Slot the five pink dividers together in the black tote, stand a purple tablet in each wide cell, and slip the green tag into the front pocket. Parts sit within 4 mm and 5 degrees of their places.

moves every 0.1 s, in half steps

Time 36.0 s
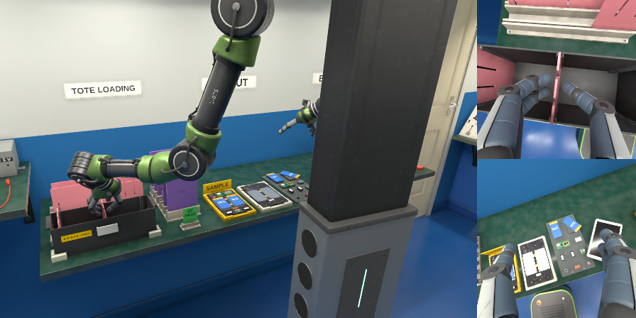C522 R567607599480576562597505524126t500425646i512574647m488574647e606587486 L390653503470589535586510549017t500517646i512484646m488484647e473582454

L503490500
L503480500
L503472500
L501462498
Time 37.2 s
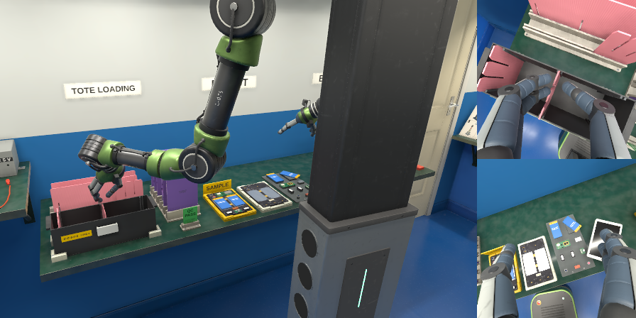C522 R568607600480576562597505524126t500425646i512574647m488574647e606587486 L389642509461589525570510571017t500517646i512484646m488484647e480584454

L497484539502448501500
L497484539502448501500
L497484539502448501500
L497484539503448500500
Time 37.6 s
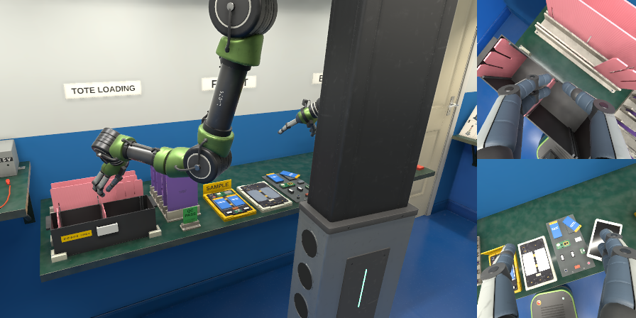C522 R568607600480576562597505524126t500425646i512574647m488574647e606587486 L388639516455589512544510589017t500517646i512484646m488484647e483585456

L497488539503448500500
L495490542502448501500
L495494545502448501500
L495496547502448501500
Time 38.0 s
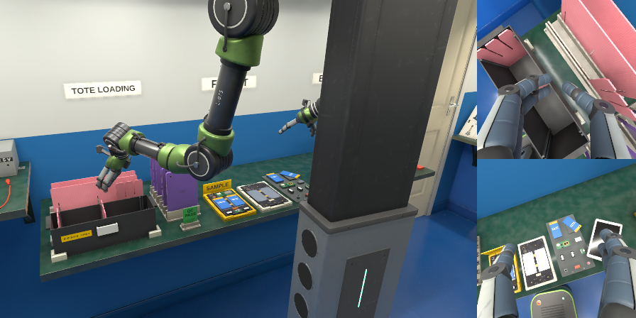C522 R568607600480576562597505524126t500425646i512574647m488574647e606587486 L387638522454589500517509598017t500517646i512484646m488484647e483585458

L495500547502448501500
L495502547502448501500
L494502546502448501500
L494500546502448501500
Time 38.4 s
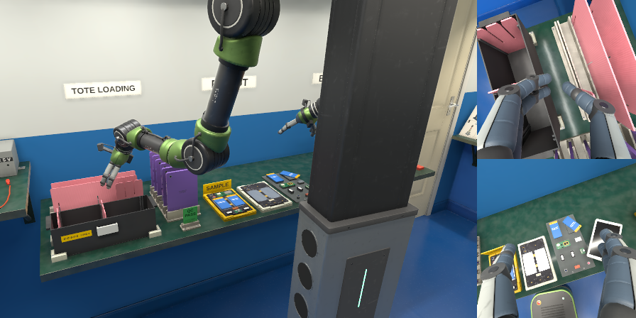C522 R568607600480576562597505524126t500425646i512574647m488574647e606587486 L386639529455588487489509599017t500517646i512484646m488484647e481583464

L495502547503448500500
L494502546503448500500
L494502546503450500500
L495502539502456501500
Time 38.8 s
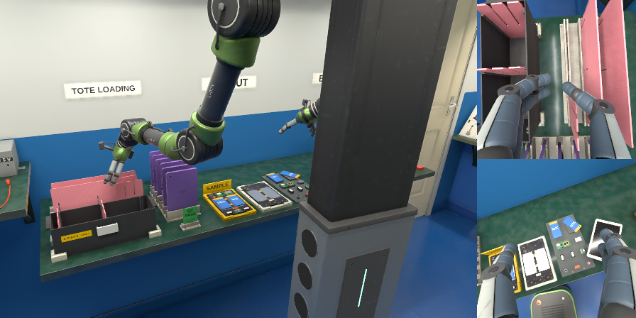C522 R568607600480576562597505524126t500425646i512574647m488574647e606587486 L385639535460589477465508593017t500517646i512484646m488484647e476580472

L498500532502466501500
L499498520502476501500
hold
hold
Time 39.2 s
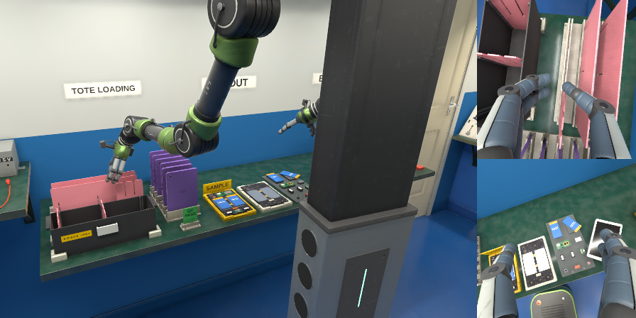C522 R568607600480576562597505524126t500425646i512574647m488574647e606587486 L384639540464589472451507587017t500517646i512484646m488484647e473577478

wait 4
L501500498
L500500497
hold
hold
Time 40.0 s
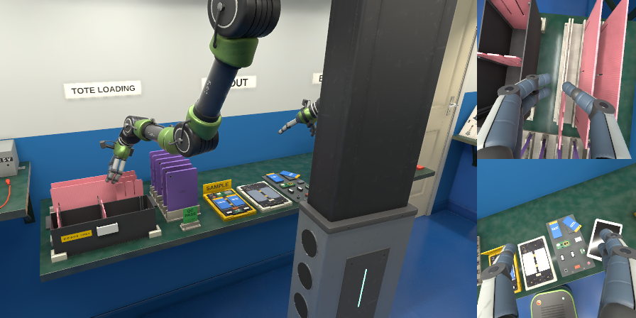C522 R568607600480576562597505524126t500425646i512574647m488574647e606587486 L384640540464589472450507586017t500517646i512484646m488484647e473577478

hold
B500499500
B503491500
B509477500
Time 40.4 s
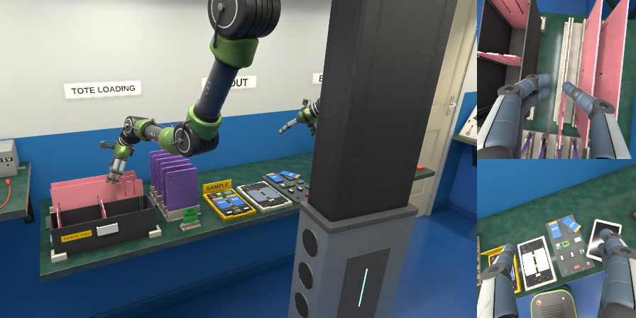C522 R568607600481576562597505524126t500425646i512574647m488574647e607587487 L385640540464589472450507586017t500517646i512484646m488484647e473577479

B514464500
B515459500
B513464500
B508478500
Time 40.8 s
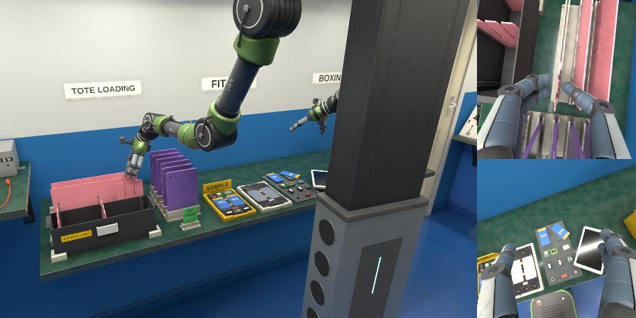C522 R583608613480576562597506524126t500425646i512574647m488574647e618587498 L399639553463588471450508586017t500517646i512484646m488484647e485577490

hold
hold
hold
hold
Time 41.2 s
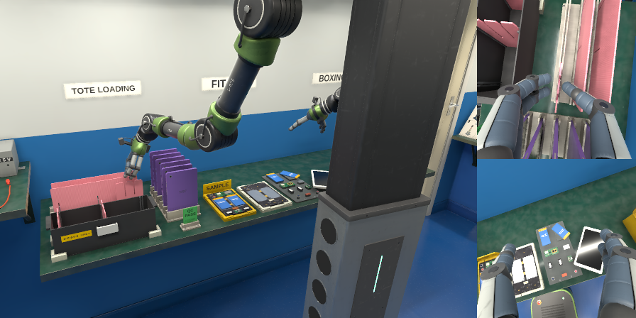C522 R580606610480576562597505524126t500425646i512574647m488574647e620587498 L397640550464589472450507586017t500517646i512484646m488484647e486577490

hold
hold
L512494507
hold
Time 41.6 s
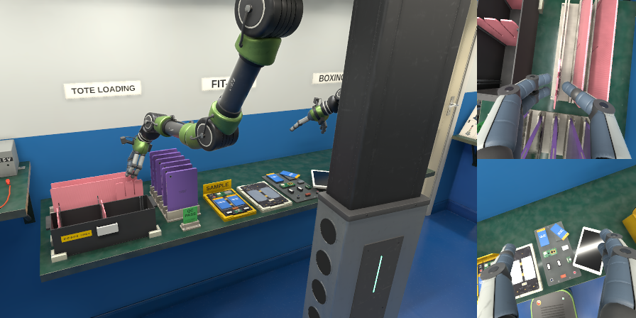C522 R582608613480576562597506524126t500425646i512574647m488574647e620587499 L399639553463589471450507586017t500517646i512484646m488484647e486577491

hold
hold
hold
hold
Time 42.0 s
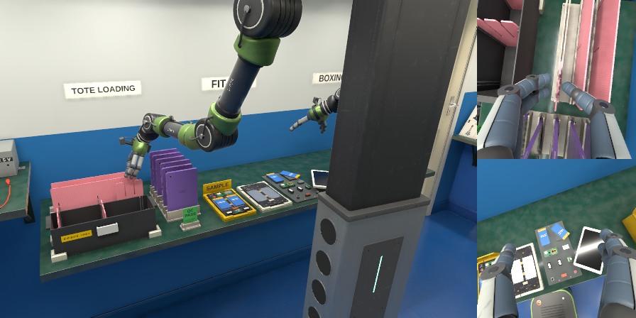C522 R581607612480576562597505524126t500425646i512574647m488574647e620587498 L398640552464589472450507586017t500517646i512484646m488484647e487577490

hold
L503510500
L500522497
L497534495
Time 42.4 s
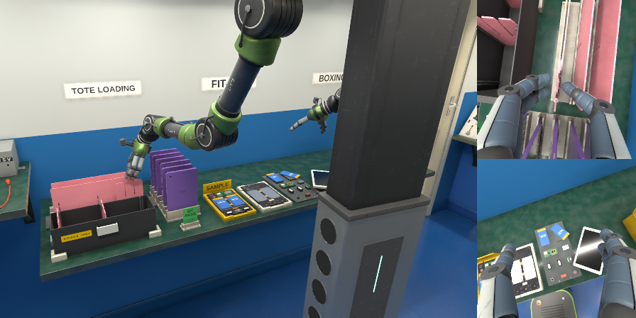C522 R582607612480576562597506524126t500425646i512574647m488574647e620587498 L398642552464589471450507586017t500517646i512484646m488484647e486576491

L495538496
L497540498
L498538499
L501534498
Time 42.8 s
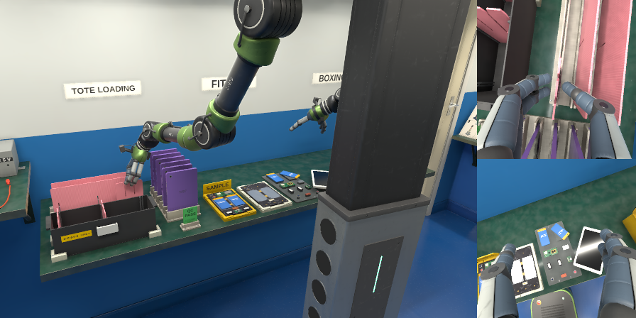C522 R581607612480576562597505524126t500425646i512574647m488574647e620587498 L397647552464589471450508586017t500517646i512484646m488484647e485575492

L503528500
L504518498
hold
hold
